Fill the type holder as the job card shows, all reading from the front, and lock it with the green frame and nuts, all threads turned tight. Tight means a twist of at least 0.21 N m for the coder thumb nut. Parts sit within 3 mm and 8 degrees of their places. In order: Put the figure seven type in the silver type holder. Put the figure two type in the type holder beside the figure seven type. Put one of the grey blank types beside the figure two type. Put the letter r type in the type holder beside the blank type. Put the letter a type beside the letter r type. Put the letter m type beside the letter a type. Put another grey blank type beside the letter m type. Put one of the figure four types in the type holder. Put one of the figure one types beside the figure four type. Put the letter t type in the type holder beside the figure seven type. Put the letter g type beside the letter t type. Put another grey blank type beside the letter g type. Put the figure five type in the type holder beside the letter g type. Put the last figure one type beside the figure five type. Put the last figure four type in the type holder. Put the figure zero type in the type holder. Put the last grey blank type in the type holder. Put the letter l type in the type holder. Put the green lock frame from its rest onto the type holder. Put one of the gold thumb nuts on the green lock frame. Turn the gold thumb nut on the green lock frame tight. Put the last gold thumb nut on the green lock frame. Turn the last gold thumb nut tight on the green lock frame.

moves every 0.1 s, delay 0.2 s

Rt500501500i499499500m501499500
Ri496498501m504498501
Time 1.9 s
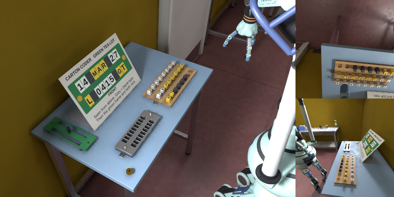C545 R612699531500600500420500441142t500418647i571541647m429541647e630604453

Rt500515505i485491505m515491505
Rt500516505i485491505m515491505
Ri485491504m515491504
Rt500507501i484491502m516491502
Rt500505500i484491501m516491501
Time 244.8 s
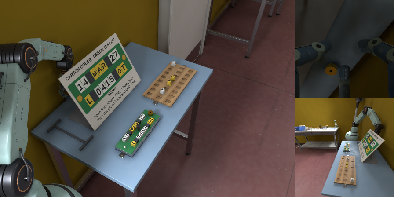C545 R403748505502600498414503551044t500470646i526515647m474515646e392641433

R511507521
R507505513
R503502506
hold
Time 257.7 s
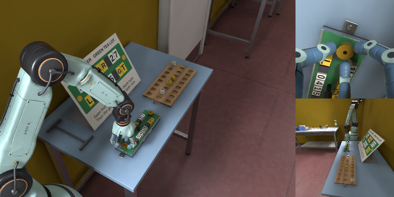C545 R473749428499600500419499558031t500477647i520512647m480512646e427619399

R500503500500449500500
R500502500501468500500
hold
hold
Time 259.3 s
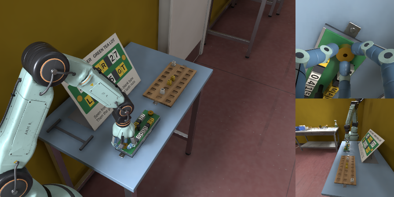C545 R473750428499600500422499562021t500481646i517509646m484509646e428619400

R499499501500558500500
R499499501500559500500
R500499501500559500500
R500499501500558500500
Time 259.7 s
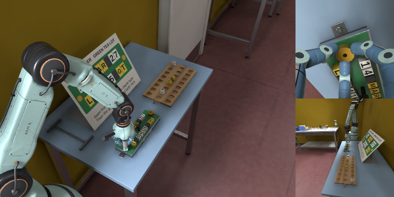C545 R472750428499600500497500600021t500481646i517508646m484509646e428619400

R500499501500559500500
R500499501500560500500
R500499501500558500500
R501499501500559500500
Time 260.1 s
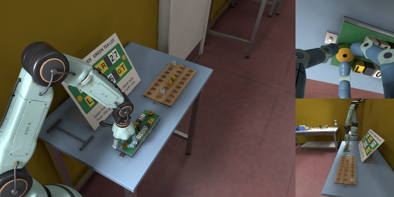C545 R472750428499600500576500565021t500481646i517508646m484509646e428619400

R501499501499559500500
R500499501499558500500
R500499501500559500500
R501499500500557500500
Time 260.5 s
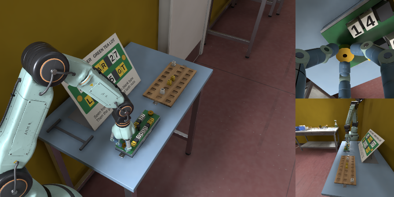C545 R472750428499600500598501482021t500481646i516508646m484509646e428620400

R501499500500557500500i484492492m515490492
R500499500499558500500
R500499500499557500500
R500499500499557500500
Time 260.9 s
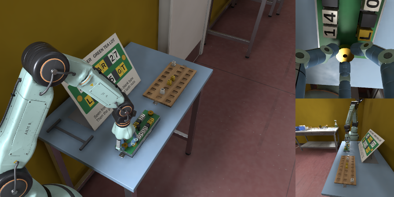C545 R472751428499600501547501412021t500482646i516509646m484510646e428619400

R500499500500559500500
R500499500500558500500
R500499500499553500500
R500499500499533500500
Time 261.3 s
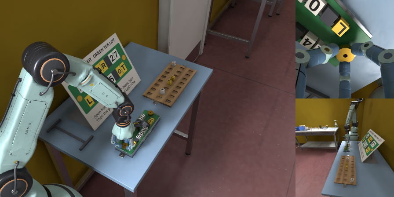C545 R472751428499600501461500408021t500482646i516509646m484509646e428620400

R500499500500512500500
R500499500500502500500
hold
hold
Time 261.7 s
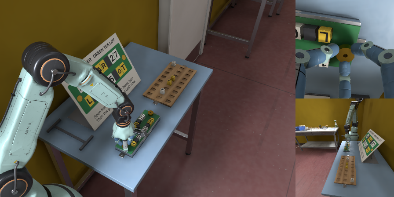C545 R473751428499600500421499439021t500482646i517509646m484509646e428620400

hold
hold
R499499500
Ri484490491
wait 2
R500498500500497500500t500507497i492495496m508495496
R500498500500491500500t500501500i499500500m500500501
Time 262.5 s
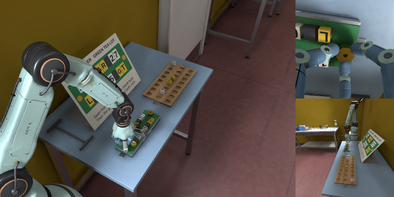C545 R472751428499600500421499439021t500482646i517509646m484509646e428620400

R500497500500473500500t500498500i502501500m498501500
R500495500501455500500t500496500i503501500m497502500
R500496500501447500500
R500498499501446500500t500498500
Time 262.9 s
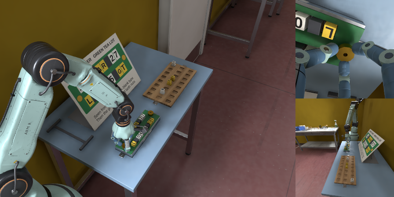C545 R472750428499600500435499424024t500480647i518511647m482509647e428619400

R500499500500445500500t500499500i501501500
R500499500500446500500
R500500500501446500500
R500500500501445500500m499501500
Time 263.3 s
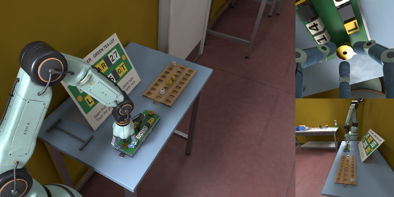C545 R472749428499600500521500402030t500477647i520511647m480511647e427619399

R500500500500446500500
R500500500500446500500
R500501500501446500500
R500500500501446500500
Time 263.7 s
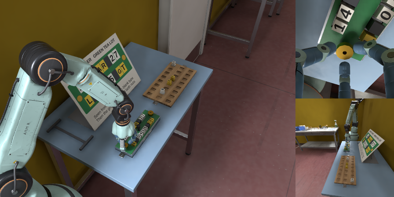C545 R472749428499600500587501450031t500477647i520512647m480512647e427619399

R500500500500446500500
R500500500500445500500
R500500500500445500500
R500500500500445500500
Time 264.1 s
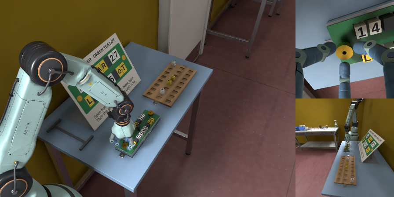C545 R472749428499600500595501531031t500477647i520512647m480512647e427619399

R500500500501445500500
R500500500501446500500
R500500500500446500500
R500500500500445500500
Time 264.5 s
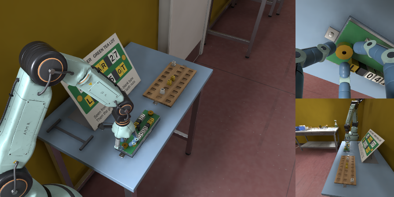C545 R472749428499600501541500591031t500477647i520512647m480512647e427618399

R500500500500446500500
R500500500500445500500
R500500500500446500500
R500501500501446500500
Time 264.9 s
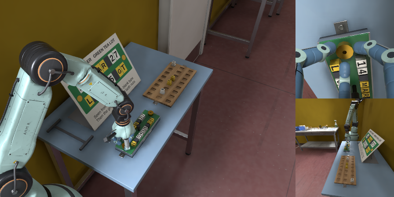C545 R472749428499600500460499592031t500477647i520512647m480512647e427619399

R500502500501445500500
R500503500500446500500
R500503500500446500500
R500503500501450500500
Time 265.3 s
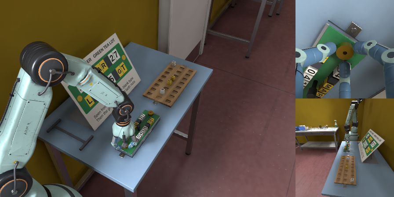C545 R472749428499600500405499532031t500477647i520512647m480512647e427619399

R500501500501468500500
hold
hold
hold
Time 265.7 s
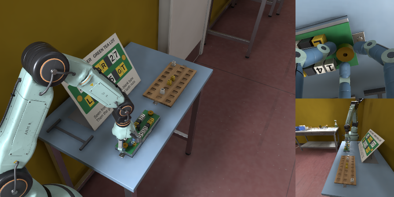C545 R472750428499600500404499474031t500477647i520512647m480512647e428619400

hold
hold
R500501500
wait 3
R500500500500502500500t500505500i495497500m504498500
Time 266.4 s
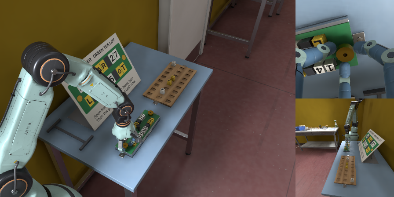C545 R472750428499600500403499474031t500477647i520512647m480512647e428619400

R500500500500504500500
R500501500500508500500t500505500m504498500
R500500500500515500500t500501500i499500499m505497500
R500500500499532500500t500504498i494497497m504497498
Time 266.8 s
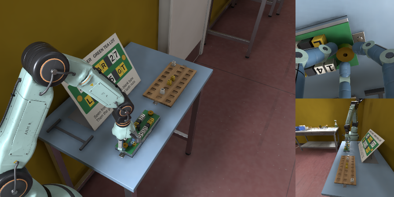C545 R472750428499600500403499477025t500480647i518510647m482511647e428619400

R500501500499549500500t500509496i487494494m510493495
R500501500500556500500t500513493i483491491m514491491
R499500499500558500500t500514493i482490490m515491491
R499500500499558500500
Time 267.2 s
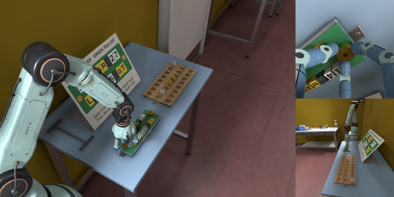C545 R473750428499600500403499524023t500481647i518509647m484510647e428620400

R499500500499559500500t500513494i483491491
R499499500500557500500
R499499500500558500500
R500500500499557500500
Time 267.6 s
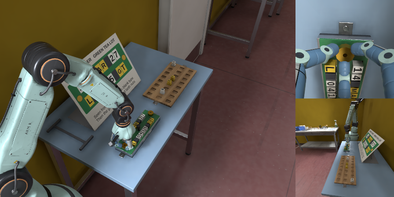C545 R473751428499600500456500590021t500482646i517509646m484509646e428620400

R500500501499558501500
R500499501500558500500
R500499501500558500500
R500499501500557500500i484490491m515493492
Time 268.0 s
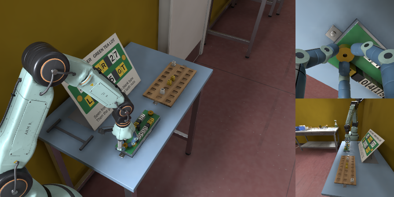C545 R472751428499600500542501591021t500482646i516509646m484508646e428620400

R500500501500558500500
R500500501499558500500
R500499501499557500500
R500499501500558500500
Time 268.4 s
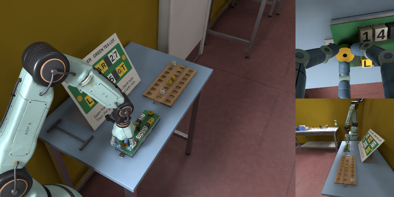C545 R472751428499600500597501524021t500482646i516509646m484509646e428620400

R500500501500558500500
R501500501499558500500
R501499501499558500500
R501499500500558500500
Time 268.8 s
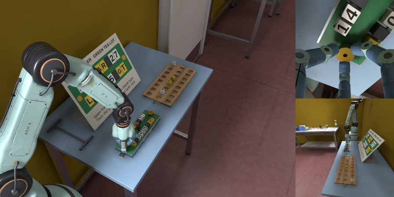C545 R472751428499600500581501441021t500482646i516509646m484509646e428620400

R501500500500557500500
R501500500499558500500
R500499500499557500500
R500499500499558500500
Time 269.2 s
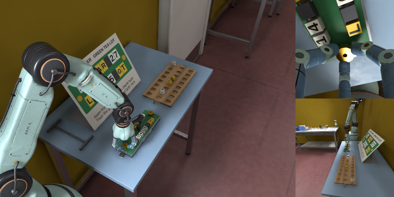C545 R472751428499600501505501400021t500482646i516509646m484509646e428620400

R500500500499554500500
R500500500499534500500
R500499500500511500500
Rt500511495i487491493m513494493
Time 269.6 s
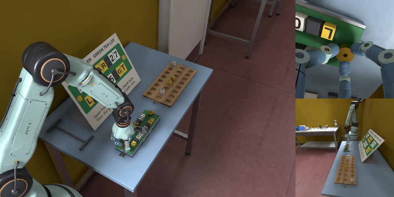C545 R472751428499600500428499431021t500482646i517509646m484509646e428620400

Rt500509496i489492495m510495495
Rt500507497i492494496m508496496
R500499499500497500500t500502499i497498499m503499499
R500499499500491500500t500499500i500501500m499500500
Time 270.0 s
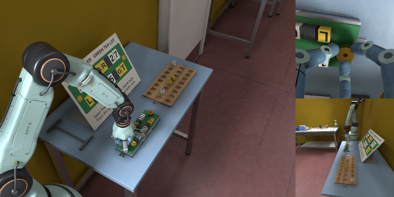C545 R472751428499600500421499438022t500482646i517509647m484509646e428620400

R500498500500473500500t500497500i502502500m498502500
R500496500501455500500i503501500m498502500
R500496500501446500500
R500498500500446500500
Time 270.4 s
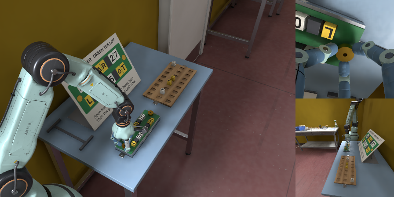C545 R472750428499600500443500418026t500479646i519511647m482510647e428619400

R500499500500445500500t500499500
R500500500501446500500i500501500
R500500500501445500500t500499500m499501500
R500500500501445500500t500499500
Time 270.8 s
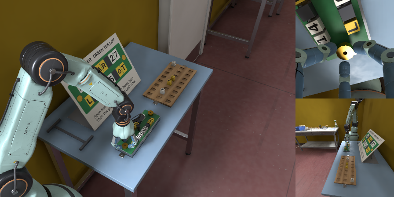C545 R472749428499600500522500402029t500478646i520511647m481511647e427619399

R500500500500444500500
R500500500500446500500
R500500500501446500500
R501500500501445500500
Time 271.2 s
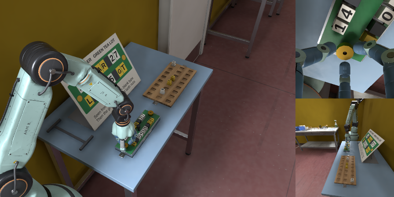C545 R472749428499600500587501451031t500477646i520512647m480512647e427619399

R500500500500446500500
R500500500500445500500
R500500500500445500500
R500500500500444500500
